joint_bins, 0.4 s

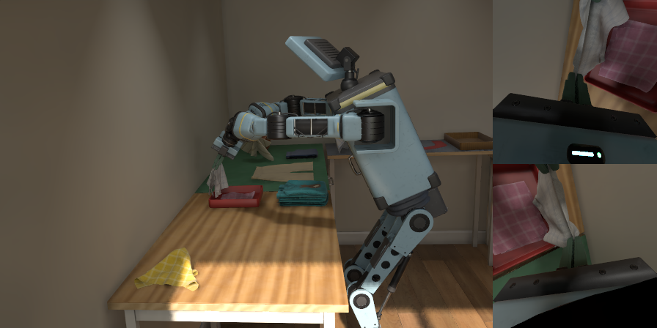R joints 116 40 -98 86 68 -58 -35, 680 -225 966, 56 8 -83, 83 -3 56, 2. L joints 113 -13 -98 43 70 -64 -29, 680 -107 958, 53 -8 -84, -85 1 -53, 3. Torso joints 432. Base. Camera 269 1928 1430, 13 -97 -22, -99 -12 -6

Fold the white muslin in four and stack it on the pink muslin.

128 127 128 126 129 129 125 1 130 129 125 130 131 130 131 4 128 128 128 128
